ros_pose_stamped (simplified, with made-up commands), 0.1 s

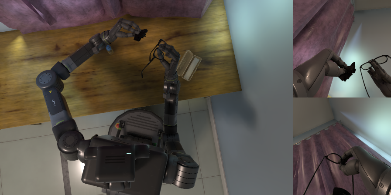R 486 -21 401, 43 80 42, 43 -59 68, 0, tips 15 43 122, 22 56 124, 6 57 125, -10 43 56, -22 42 51. L 563 100 337, 2 -100 3, -66 -4 -75, 0, tips 12 -36 126, 24 -47 124, 6 -51 128, -10 -43 56, -22 -42 51. Base. Camera 186 -44 1313, 9 3 -100, 23 -97 -1
right_pose: {position: {x: 0.4858, y: -0.0212, z: 0.4005}, orientation: {x: -0.307, y: -0.444, z: -0.837, w: 0.096}}
right_gripper: {position: 0.0000}
right_thumb: {thumb_x: 0.0155, thumb_y: 0.0430, thumb_z: 0.1223}
right_index: {index_x: 0.0223, index_y: 0.0563, index_z: 0.1244}
right_middle: {middle_x: 0.0062, middle_y: 0.0572, middle_z: 0.1248}
right_ring: {ring_x: -0.0101, ring_y: 0.0427, ring_z: 0.0558}
right_little: {little_x: -0.0219, little_y: 0.0422, little_z: 0.0511}
left_pose: {position: {x: 0.5629, y: 0.0996, z: 0.3367}, orientation: {x: 0.251, y: -0.649, z: 0.674, w: 0.246}}
left_gripper: {position: 0.0000}
left_thumb: {thumb_x: 0.0116, thumb_y: -0.0356, thumb_z: 0.1261}
left_index: {index_x: 0.0240, index_y: -0.0465, index_z: 0.1244}
left_middle: {middle_x: 0.0064, middle_y: -0.0507, middle_z: 0.1276}
left_ring: {ring_x: -0.0096, ring_y: -0.0428, ring_z: 0.0560}
left_little: {little_x: -0.0220, little_y: -0.0421, little_z: 0.0510}
base: {forward: 0.0000, left: 0.0000, turn_left: 0.000}

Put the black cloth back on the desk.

right_pose: {position: {x: 0.4936, y: -0.0231, z: 0.3917}, orientation: {x: -0.290, y: -0.514, z: -0.805, w: 0.058}}
right_thumb: {thumb_x: 0.0169, thumb_y: 0.0566, thumb_z: 0.1165}
right_index: {index_x: 0.0216, index_y: 0.0485, index_z: 0.1216}
right_middle: {middle_x: 0.0056, middle_y: 0.0493, middle_z: 0.1210}
right_ring: {ring_x: -0.0105, ring_y: 0.0421, ring_z: 0.0565}
right_little: {little_x: -0.0216, little_y: 0.0422, little_z: 0.0512}
left_pose: {position: {x: 0.5733, y: 0.0971, z: 0.2925}, orientation: {x: 0.357, y: -0.692, z: 0.597, w: 0.194}}
left_thumb: {thumb_x: 0.0157, thumb_y: -0.0537, thumb_z: 0.1210}
left_index: {index_x: 0.0218, index_y: -0.0422, index_z: 0.1226}
left_middle: {middle_x: 0.0055, middle_y: -0.0408, middle_z: 0.1221}
left_ring: {ring_x: -0.0097, ring_y: -0.0429, ring_z: 0.0558}
left_little: {little_x: -0.0217, little_y: -0.0422, little_z: 0.0511}
base: {forward: -0.0002, left: 0.0000, turn_left: 0.000}
